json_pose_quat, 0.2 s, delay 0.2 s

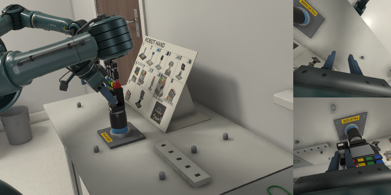R 413 -124 168, 50 -7 -87, 15 99 0, 18. L 461 151 153, 0 0 -100, -35 94 0, 40. Base. Camera -57 -1090 567, 50 79 -36, 82 -56 -10
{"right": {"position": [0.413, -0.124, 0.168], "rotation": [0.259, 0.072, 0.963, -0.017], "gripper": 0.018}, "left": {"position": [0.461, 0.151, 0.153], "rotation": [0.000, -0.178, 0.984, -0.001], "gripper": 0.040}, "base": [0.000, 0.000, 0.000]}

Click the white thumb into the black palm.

{"right": {"position": [0.412, -0.125, 0.162], "gripper": 0.009}}
